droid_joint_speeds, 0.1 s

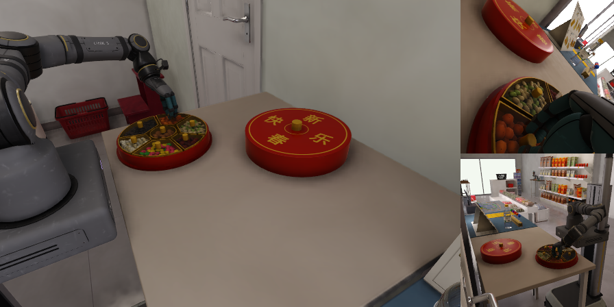R joints -92 81 -76 74 36 88 103, 398 286 897, 2 -7 -100, 20 -98 7, 14, tips 13 25 104, 19 53 105, 4 52 105. Torso joints 567. Base. Camera 215 -508 1254, 36 76 -54, 89 -46 -5

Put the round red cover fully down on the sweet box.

[0.00, -0.03, -0.01, 0.01, -0.02, 0.01, -0.02, 0.77, 0.000, -0.009, 0.000, 0.000, 0.000, 0.000, 0.000, 0.017, -0.001, 0.000, 0.000, 0.000, 0.00]
